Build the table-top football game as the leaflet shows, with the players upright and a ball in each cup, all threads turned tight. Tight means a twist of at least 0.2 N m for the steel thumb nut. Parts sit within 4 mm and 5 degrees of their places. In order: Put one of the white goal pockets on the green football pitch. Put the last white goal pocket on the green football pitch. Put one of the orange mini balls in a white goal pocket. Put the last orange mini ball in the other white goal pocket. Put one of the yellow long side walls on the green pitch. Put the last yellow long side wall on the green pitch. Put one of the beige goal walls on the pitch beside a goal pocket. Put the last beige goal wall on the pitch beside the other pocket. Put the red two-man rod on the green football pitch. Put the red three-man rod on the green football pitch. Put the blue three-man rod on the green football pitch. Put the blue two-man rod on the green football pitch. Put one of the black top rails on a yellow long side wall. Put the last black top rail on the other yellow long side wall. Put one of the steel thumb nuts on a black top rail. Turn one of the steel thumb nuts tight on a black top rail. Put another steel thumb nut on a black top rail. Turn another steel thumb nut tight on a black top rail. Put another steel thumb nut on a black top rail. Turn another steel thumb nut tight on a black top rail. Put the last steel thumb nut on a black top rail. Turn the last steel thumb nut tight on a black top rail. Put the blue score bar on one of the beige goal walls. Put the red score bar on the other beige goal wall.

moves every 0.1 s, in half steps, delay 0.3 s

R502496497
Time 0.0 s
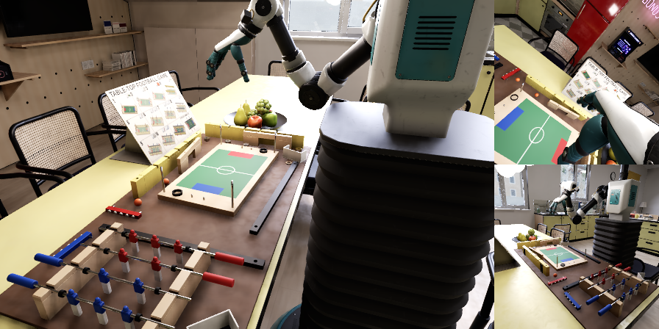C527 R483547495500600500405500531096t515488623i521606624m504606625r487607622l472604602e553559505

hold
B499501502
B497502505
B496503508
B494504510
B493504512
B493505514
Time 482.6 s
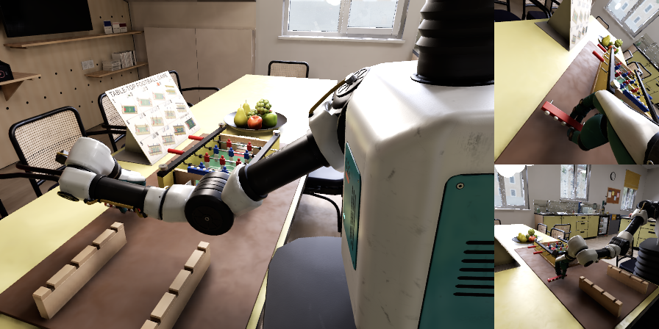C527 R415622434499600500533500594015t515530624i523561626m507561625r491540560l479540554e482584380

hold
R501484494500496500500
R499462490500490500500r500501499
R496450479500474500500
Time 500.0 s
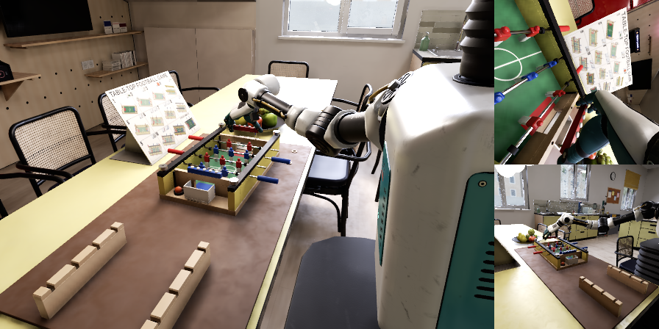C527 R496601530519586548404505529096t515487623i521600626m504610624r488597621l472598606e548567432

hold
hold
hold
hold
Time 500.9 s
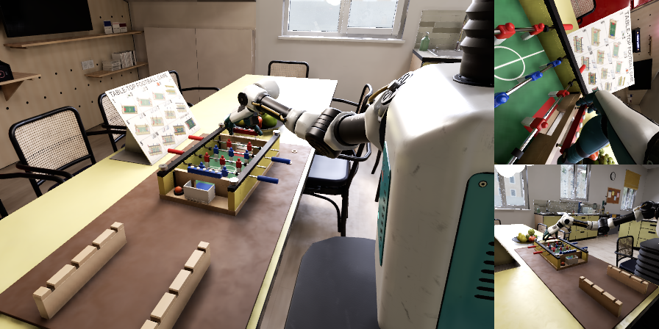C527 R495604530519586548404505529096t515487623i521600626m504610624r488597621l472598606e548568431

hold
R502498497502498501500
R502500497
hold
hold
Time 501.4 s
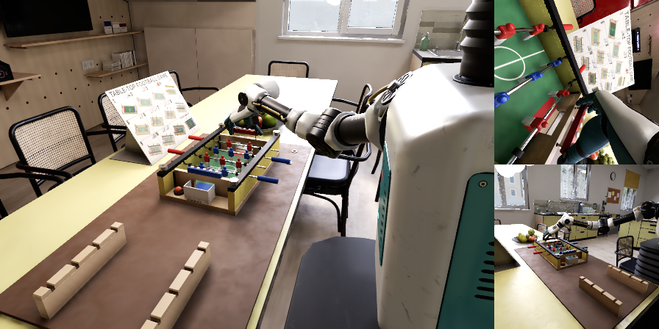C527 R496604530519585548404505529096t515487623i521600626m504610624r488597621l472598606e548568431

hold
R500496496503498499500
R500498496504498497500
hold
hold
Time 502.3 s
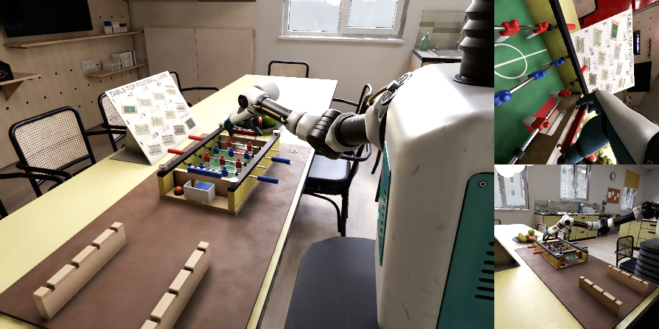C527 R495605530519584550404505528096t515487623i521600626m504610624r488597621l472598606e549568431

R500502496
R501508494
R503512495
R504510497
R502504497
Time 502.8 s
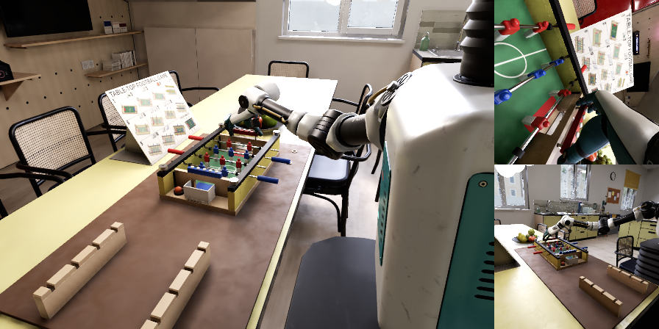C527 R496605530519584551404504528096t515487623i521600626m504610624r488597621l472598606e549569431

hold
hold
hold
Rt500503501m501497501
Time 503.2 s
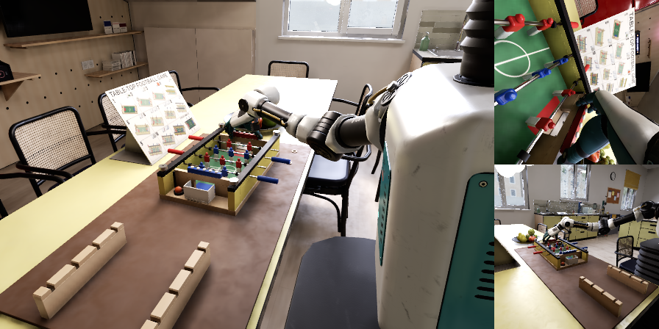C527 R495608530518584551404504528096t515487623i521600626m503610624r488597621l472598606e549569431

Rt500499500m501500500
Rt500498499i500502500m500502499r500502500l500502499
Rt500496498i500504499m500504497r500505500l500505497
Rt500491495i500512494m500508494r500516496l500509495
R502496497t498491494i500514493r500516495l500510494
Rt500496497i500511494m501502498r500513495l500509494
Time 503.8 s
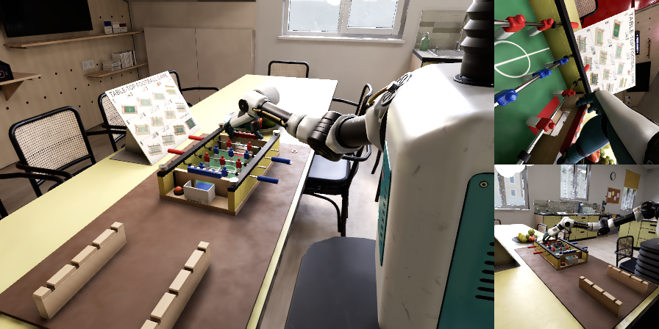C527 R495608530518584551404504528096t515484622i521601626m503611624r488598621l472598605e549569431

Rl500506495
Rr500502499l500504497
hold
Rt500500499
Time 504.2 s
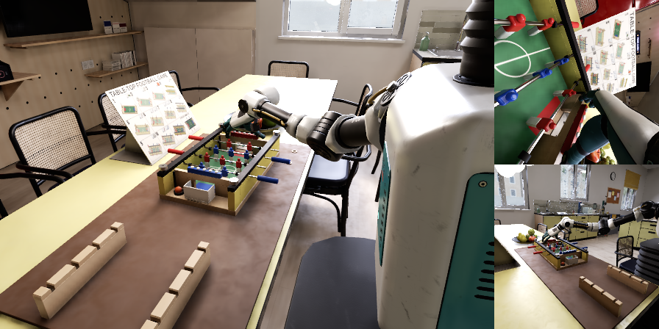C527 R495608530519584551404504528096t514475616i521614619m504618618r487615617l472609599e549569431

hold
R503484495
R503468495
R502454497
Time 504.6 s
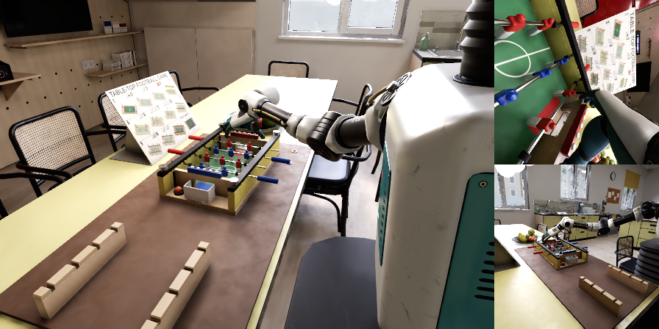C527 R495608530519584551404504528096t515477617i521616618m504617619r487617616l472613596e549569431

R502450497
R502460497
R502476497
hold
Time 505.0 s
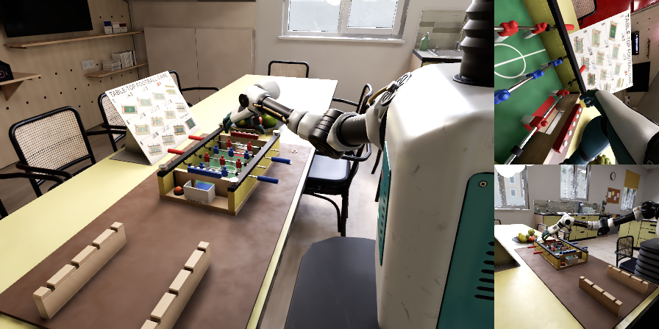C527 R496603530519584551404504528096t515478617i521616618m504617619r487617616l472613596e550568431

hold
hold
R503474495t500499499i500502499m500501499r500502499l500502498
R503448490t500495497i500505496m500504497r500505496l500505496
R508418482
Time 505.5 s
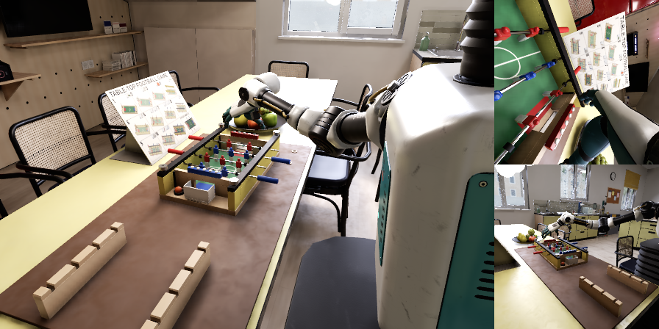C527 R496599530518584551404504528096t515477617i521616618m504617619r487617616l472613596e550567432

R513406468t500495497i500505496m500505496r500505496l499505495
R519396458t500494495i500507494m500507494r500507494l499506494
R521404450
R519422453t500493493i500507494m500507494r500507494l499505494
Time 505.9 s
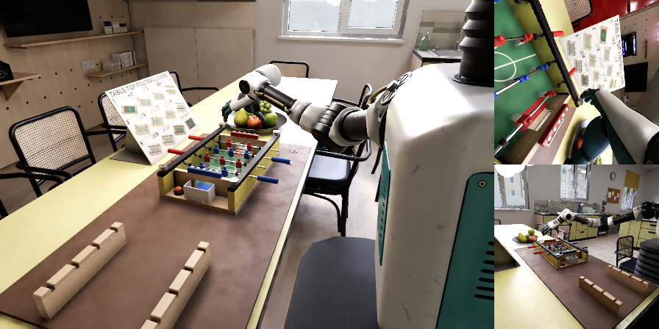C527 R496591529518584551404504528096t515474615i521620615m504620617r487621613l472617592e553564434

R513444464l499503496
R506470481t500497497m500503498
hold
R502496497
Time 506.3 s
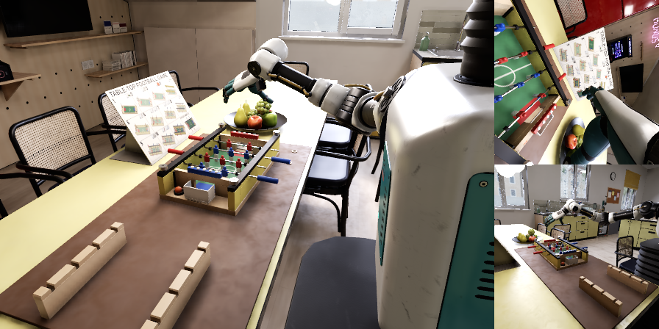C527 R499574521519584551404505528096t515467610i521626610m504627611r487627607l470623586e568554437

hold
hold
hold
hold
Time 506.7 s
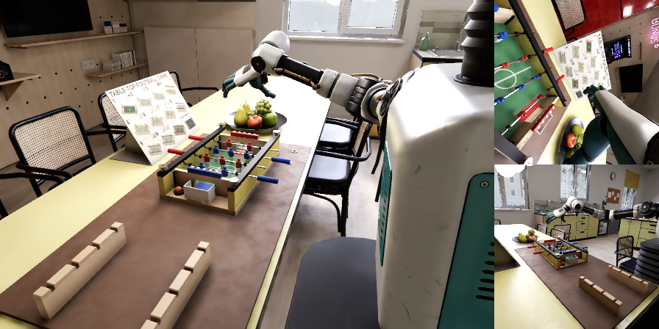C527 R500569518519584551404505528096t515464606i521630607m504631608r487631604l469625583e572549438

hold
hold
hold
hold
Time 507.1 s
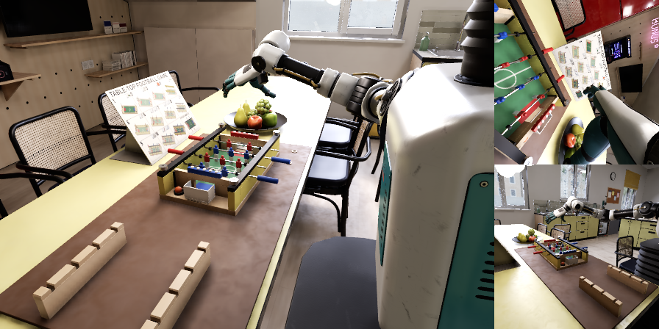C527 R500569518519584551404504528096t515464606i521630607m504631608r487631604l469625583e572549438

hold
hold
hold
hold
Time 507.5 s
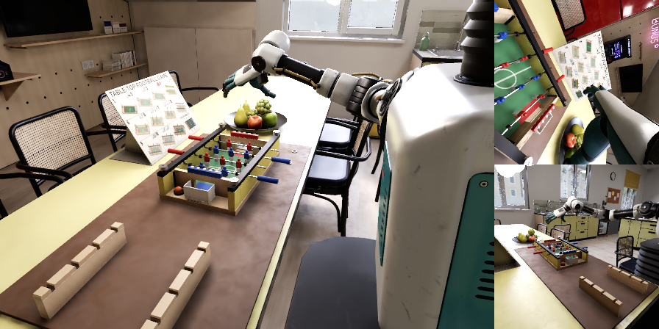C527 R500569518519584551404505528096t515464606i521630607m504631608r487631604l469625583e572549438

done
